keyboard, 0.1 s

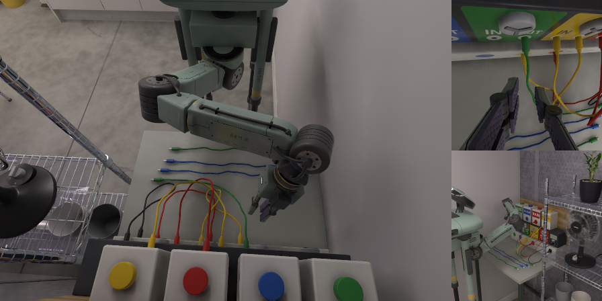R 72 608 137, -31 92 -23, -95 -28 16, 21. Base. Camera 802, -2 89 45, 100 2 0

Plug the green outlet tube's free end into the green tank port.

> a11 r20 w6 e3 l3
